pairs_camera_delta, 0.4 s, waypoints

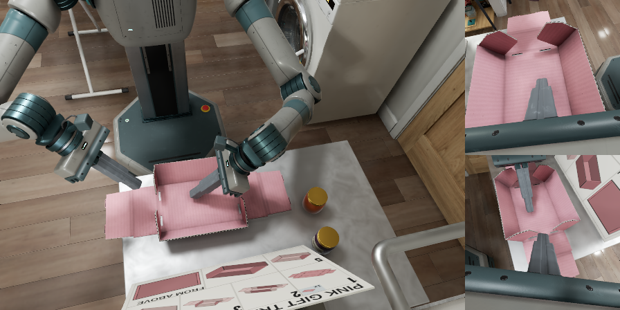R -232 67 771, 59 54 60, -23 82 -52, 0. L -97 101 860, -68 50 55, -18 -83 53, 0. Base. Camera 804, 6 -54 -84

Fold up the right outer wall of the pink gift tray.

R: position x=-47 y=+8 z=-3 rotation rx=-0.5 ry=+10.6 rz=+18.2 | L: position x=-2 y=+4 z=+6 rotation rx=+0.3 ry=+0.3 rz=-0.2 | base forward=+0 left=+0 turn_left=+0.0
